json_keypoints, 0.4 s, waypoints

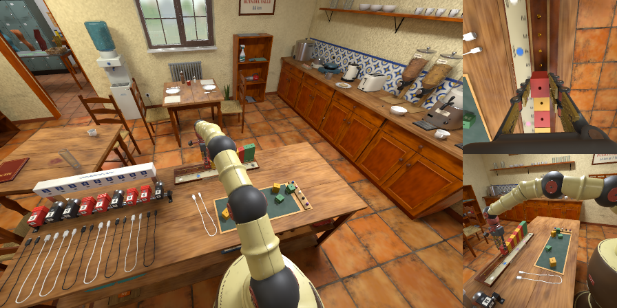R 806 -225 111, -1 0 -100, 92 -39 -1, 39. Base. Camera 50 136 947, 57 -45 -69, -61 -79 0
{"arm": {"points": [807.4, -225.8, 231.5, 778.5, -213.9, 111.9, 833.0, -236.7, 111.0]}, "base": [0.0, 0.0, 0.000]}

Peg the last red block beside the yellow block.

{"arm": {"points": [807.6, -228.2, 233.0, 784.1, -218.6, 113.1, 829.9, -237.9, 112.8]}, "base": [0.1, 0.1, 0.000]}
